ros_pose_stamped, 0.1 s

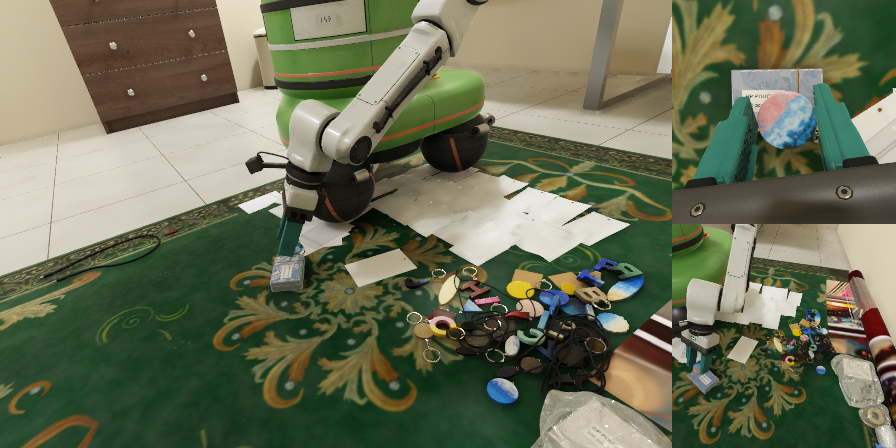R 231 -386 78, -16 -38 -91, -92 39 0, 44. Camera 819 -598 448, -76 42 -49, 54 83 -13
pose: {position: {x: 0.2309, y: -0.3858, z: 0.0775}, orientation: {x: 0.538, y: -0.816, z: 0.118, w: 0.176}}
gripper: {position: 0.0437}

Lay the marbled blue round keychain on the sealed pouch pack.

pose: {position: {x: 0.2321, y: -0.3875, z: 0.0759}, orientation: {x: 0.538, y: -0.816, z: 0.118, w: 0.176}}
gripper: {position: 0.0400}
